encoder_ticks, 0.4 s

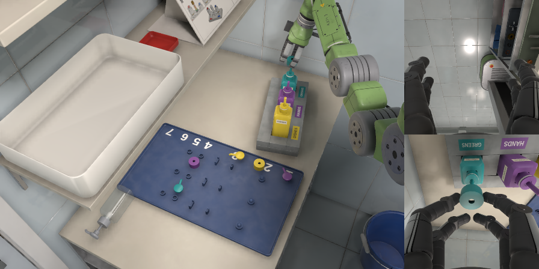R joints 54 52 30 23 151 123 -19, 502 -674 1037, 25 7 -97, -26 97 0, 30, tips 18 -22 146, 18 23 146, -18 10 142, -18 -10 142. L joints 23 -17 87 41 56 -143 123, 468 359 963, 0 0 -100, 0 -100 0, 126, tips 18 74 147, 18 -74 147, -18 -74 147, -18 74 147. Torso joints 742. Base. Camera 189 321 1873, 37 -52 -77, -86 -51 -7
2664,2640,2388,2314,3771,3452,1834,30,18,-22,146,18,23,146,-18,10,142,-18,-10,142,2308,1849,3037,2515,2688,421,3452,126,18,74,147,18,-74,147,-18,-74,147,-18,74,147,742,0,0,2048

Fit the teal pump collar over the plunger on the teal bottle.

2665,2628,2372,2325,3785,3427,1845,15,18,-12,143,18,9,142,-18,10,142,-18,-10,142,2307,1850,3037,2515,2688,421,3452,126,18,74,147,18,-74,147,-18,-74,147,-18,74,147,742,0,0,2048
